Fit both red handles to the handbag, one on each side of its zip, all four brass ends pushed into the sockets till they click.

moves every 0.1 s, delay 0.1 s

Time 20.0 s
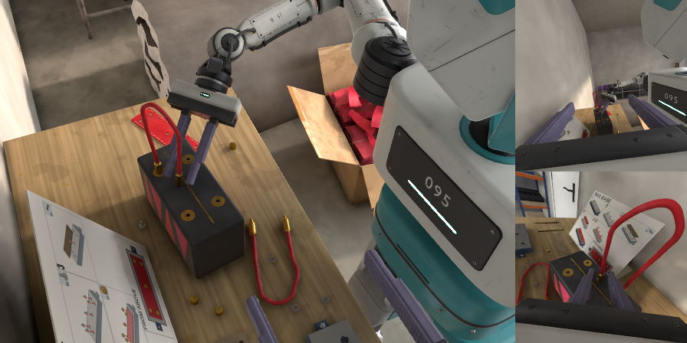C550 R466704412468551421406487530033e551659504 L516636324462507592592498538128e586692258

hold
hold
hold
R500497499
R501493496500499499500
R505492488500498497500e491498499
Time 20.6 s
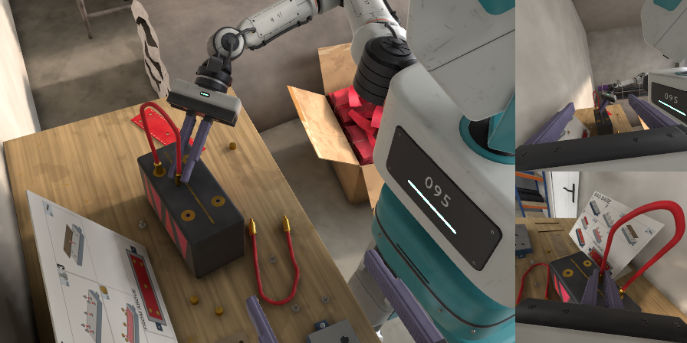C550 R466703412468551420406488530012e551659504 L516636324462507592592498538128e586692258

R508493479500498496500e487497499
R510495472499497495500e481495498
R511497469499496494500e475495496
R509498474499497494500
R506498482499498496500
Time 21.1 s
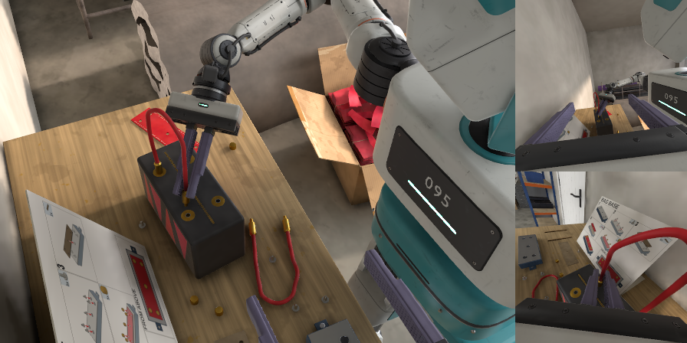C550 R470700398477553418403497525012e542657503 L516636324462507592592498538128e586692258

R504499492
hold
R500500500
hold
R500500500501500500500
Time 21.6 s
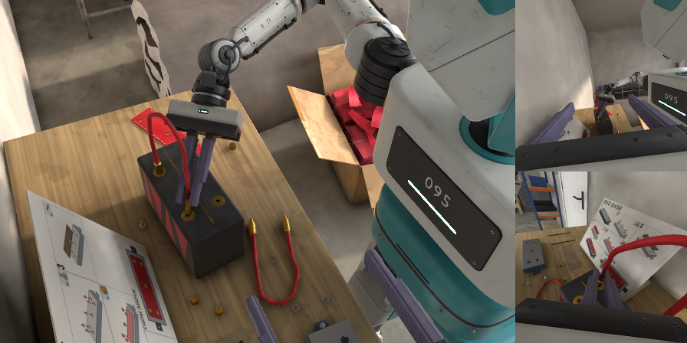C550 R471700395479553418403500524012e539656503 L516636324462507592592498538128e586692258

R499499499502500499500
R499499498504500499500
R498499497507500498500
R498498496509500498500
R498499496509500499500
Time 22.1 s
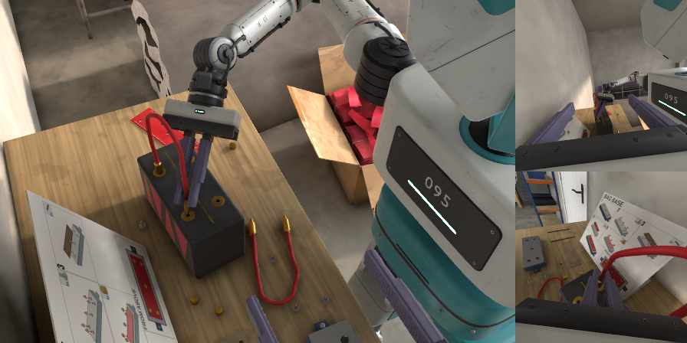C550 R471699394481560422403500524012e535655502 L516636324462507592592498538128e586692258

R498499497506500499500
R499502499
R500505500
R501506500
R501507500
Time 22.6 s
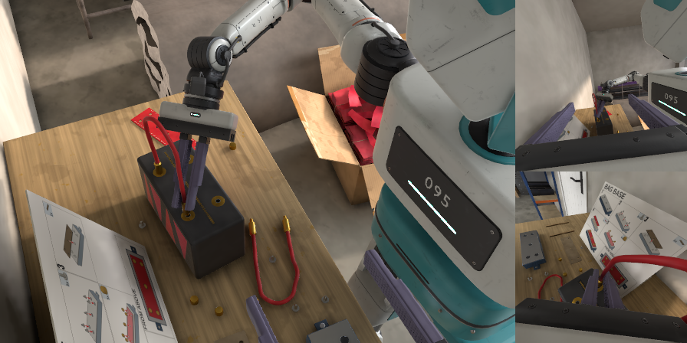C550 R470700393482566427403500524012e530654500 L516636324462507592592498538128e586692258

R500509500
R500511500501500500500
R500514500
R500516500
R500517501
